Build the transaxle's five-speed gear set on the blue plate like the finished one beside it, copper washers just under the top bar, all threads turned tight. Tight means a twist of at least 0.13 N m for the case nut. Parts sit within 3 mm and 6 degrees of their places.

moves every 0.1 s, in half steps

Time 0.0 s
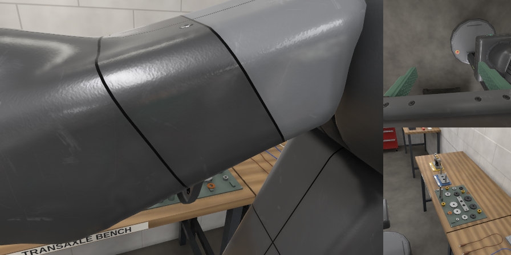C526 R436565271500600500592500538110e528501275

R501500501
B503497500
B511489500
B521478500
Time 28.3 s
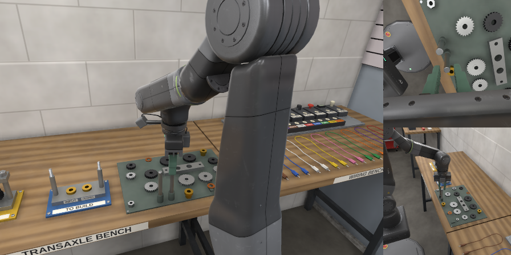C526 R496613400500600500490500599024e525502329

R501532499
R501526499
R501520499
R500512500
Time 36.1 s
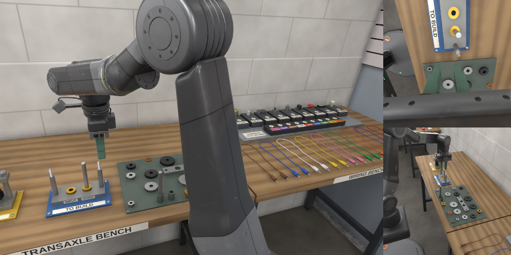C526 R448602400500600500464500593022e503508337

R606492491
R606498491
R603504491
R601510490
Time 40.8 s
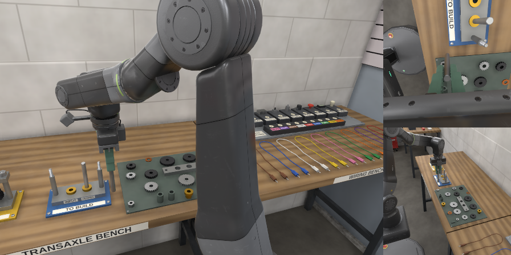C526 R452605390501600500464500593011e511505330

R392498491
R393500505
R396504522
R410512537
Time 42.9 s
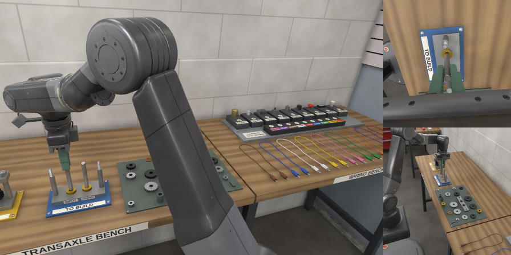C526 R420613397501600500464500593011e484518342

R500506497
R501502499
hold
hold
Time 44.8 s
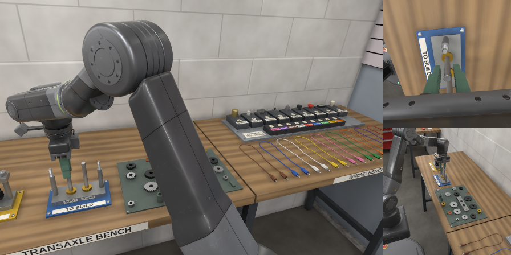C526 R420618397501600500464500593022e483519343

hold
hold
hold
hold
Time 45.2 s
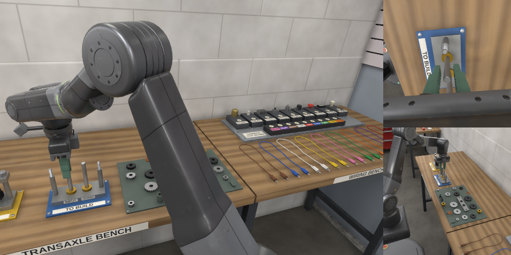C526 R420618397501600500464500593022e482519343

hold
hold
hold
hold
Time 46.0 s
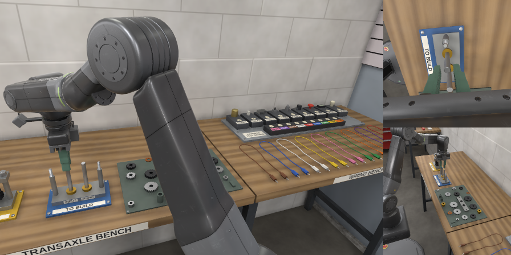C526 R421611398500600500464500593022e485517342

R551466536
R572480552
R586494563
R591506567500500500540
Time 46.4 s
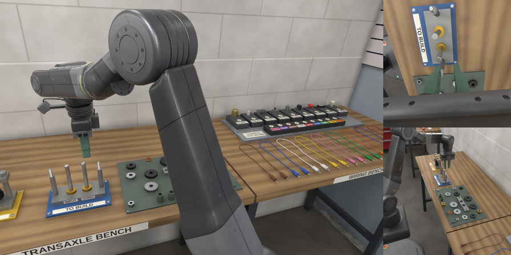C526 R434606408500600500464500593022e493514345

R592514565500500500540
R591516564501500501540
R591520564501500501540
R589524565500500500524
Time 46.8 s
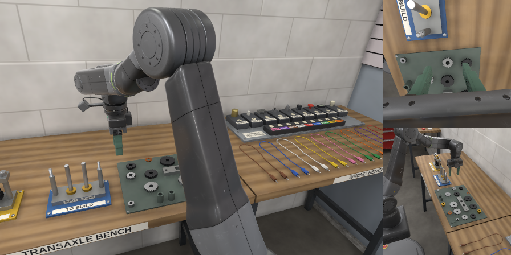C526 R451610421499600500464500593054e499514351

R589530565
R588532564501500499500
R586536563
R585540561
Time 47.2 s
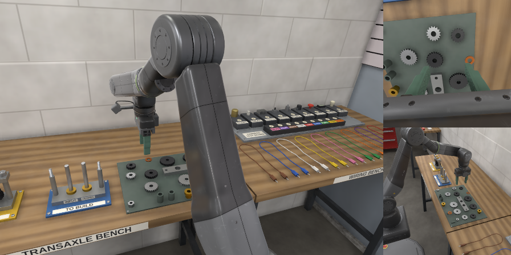C526 R472617437500600500464500593062e504517361

R582546558
R575550555
R554548539
R532540521
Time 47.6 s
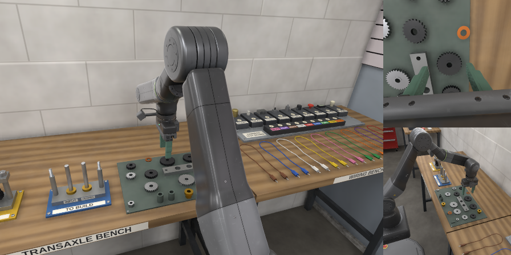C526 R488628448500600499464501593067e507522371

R515522508
hold
hold
hold
hold
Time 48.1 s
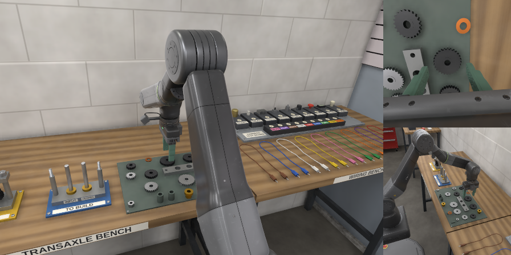C526 R489631450500600500464500593067e507523373

hold
R499500499
R496500499
R499498499
hold
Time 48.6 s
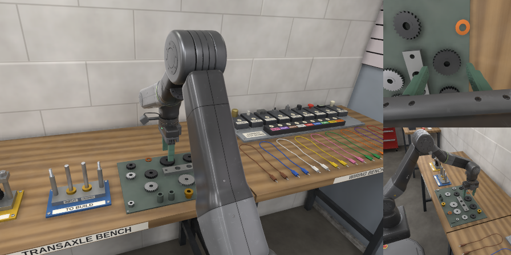C526 R489631450500600500464500593067e507523373

hold
R500514497
R497528497
R497532497
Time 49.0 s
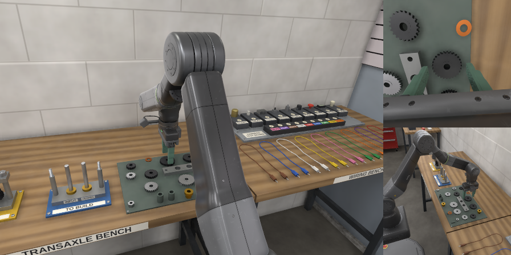C526 R488635450500600500464500593067e506524374

R500524497
R501512496
hold
R501498499
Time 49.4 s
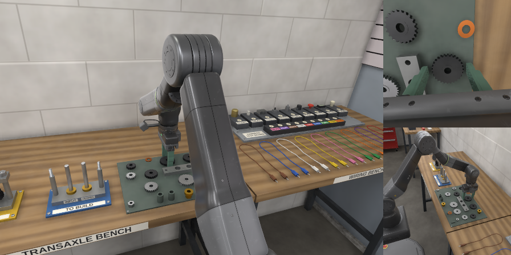C526 R489638449500600500464500593067e506526375

R500498500500500500460
R500500500500500500460
R501500499500500500460
R501498499
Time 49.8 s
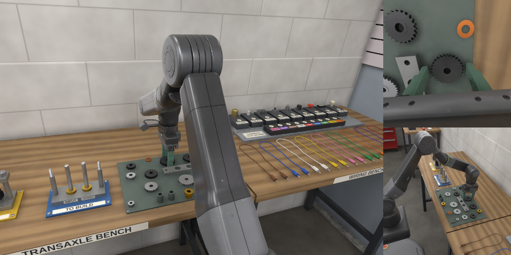C526 R489638450500600500464500593057e505526376

hold
R500498497500500500490
R500498497500500500490
R501498499500500500490
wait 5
R498474496
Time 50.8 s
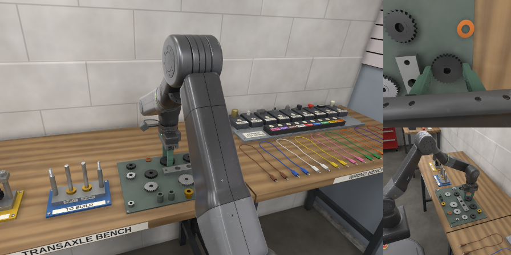C526 R489638450500600500464500593054e505526376

R494452492
R476436478501500501500
R457432464
R438432449
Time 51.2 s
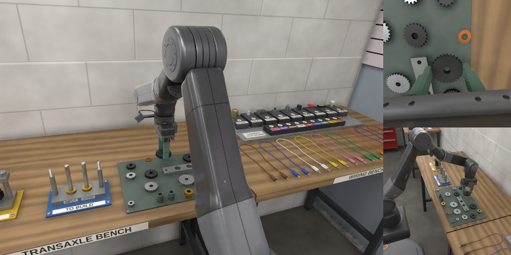C526 R485628447500600500464500593054e506520368

R429440441
R423448436
R420452433
R420458430
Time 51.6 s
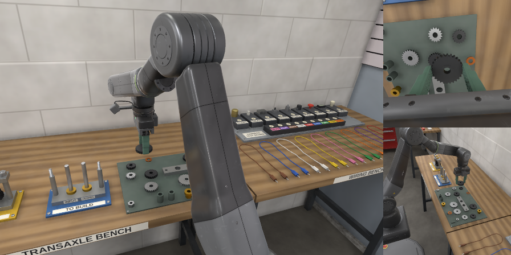C526 R467615432500600500464500593054e503515357

R417462430
R417466430
R417468430
R417474430
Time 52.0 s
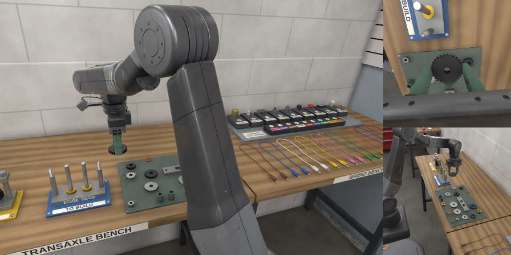C526 R449607417500600500464500593054e499513347

R417478430
R425486434
R437496445
R462510465
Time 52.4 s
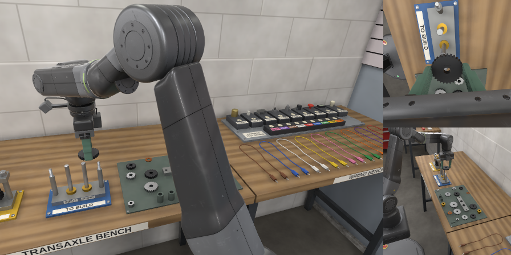C526 R433605404500600500464500593054e493513342

R484516482
R498512496
hold
hold
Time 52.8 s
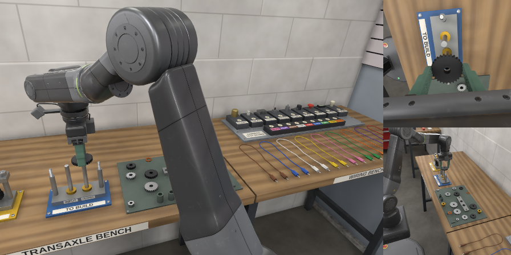C526 R430608402500600500464500593054e492514342

hold
hold
hold
R504496498
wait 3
R504506498
R504514498
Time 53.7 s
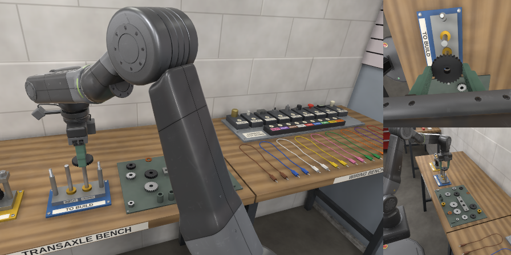C526 R431609402500600500464500593054e492514342

hold
R501500499
hold
hold
R503514500
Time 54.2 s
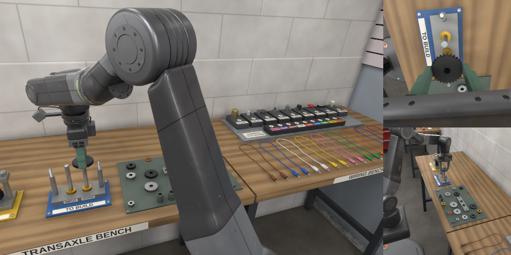C526 R430610402500600500464500593054e491514342

R503532500
R504546498
R503548497
R501550499
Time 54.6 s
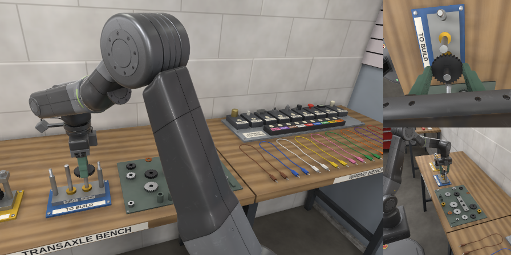C526 R431619402500600500464500593054e488516344

R501548499
R504544498
R504538498
R503526500
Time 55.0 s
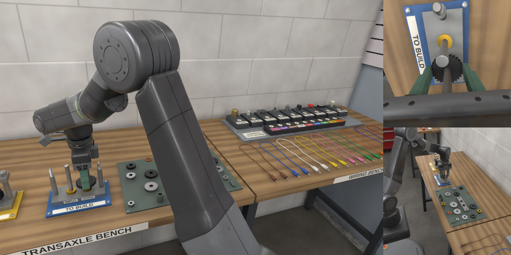C526 R431629402500600500464500593054e485519346

R501516499
hold
hold
hold
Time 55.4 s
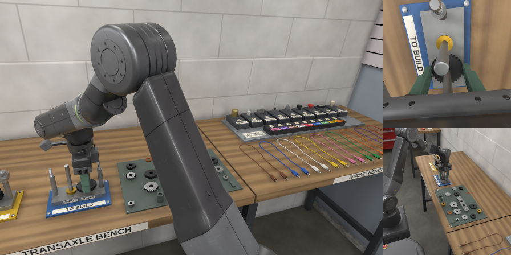C526 R430632402500600500464500593054e484520347

R503498500500500500513
hold
hold
hold
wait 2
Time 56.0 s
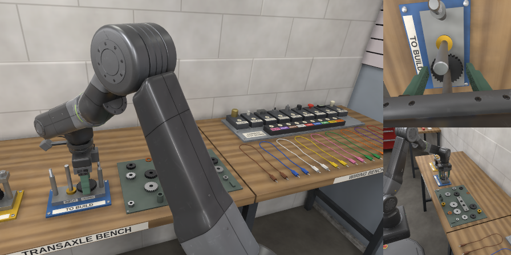C526 R431632402500600500464500593067e484520347

R501476499
R501450499
R504420498
R506406500
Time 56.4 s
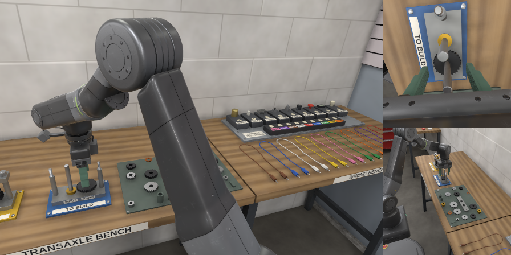C526 R430622402500600500464500593067e487517345

R515412508
R526430519
R544452532
R561470542500500500476
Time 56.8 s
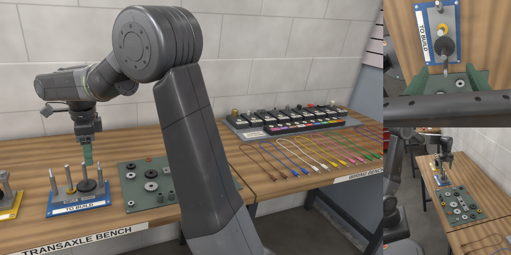C526 R436607406500600500464500593067e494513343

R575494552
R581516557
R576542556
R566562549
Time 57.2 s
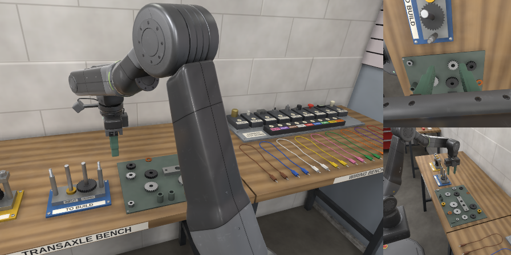C526 R451610418499600500464500593043e499513348

R551580536
R538588524
R522576512
R510554504
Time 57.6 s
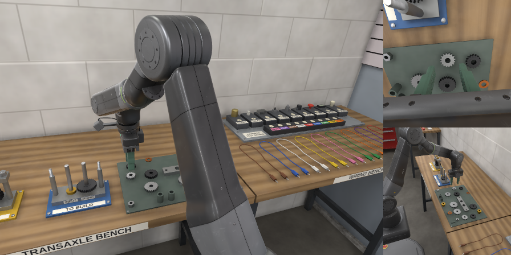C526 R460628424500600500464500593043e497517356

R503526500
hold
R501498499
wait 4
R499500499
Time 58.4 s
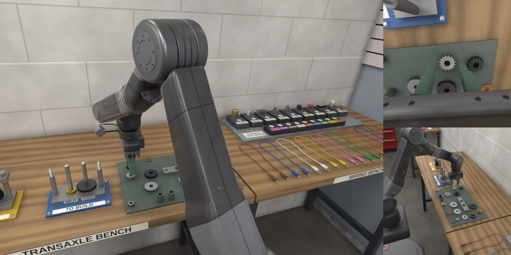C526 R460631424500600500464500593043e496518358

hold
hold
hold
R501512499
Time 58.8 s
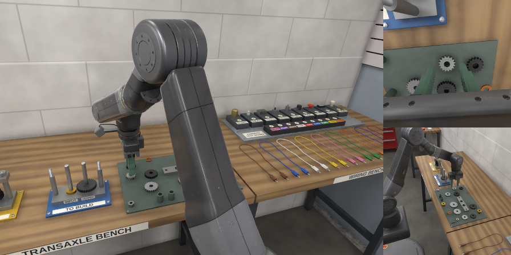C526 R460631424500600500464500593043e496518358

R500528497
R500532497
R501522499
R503512500
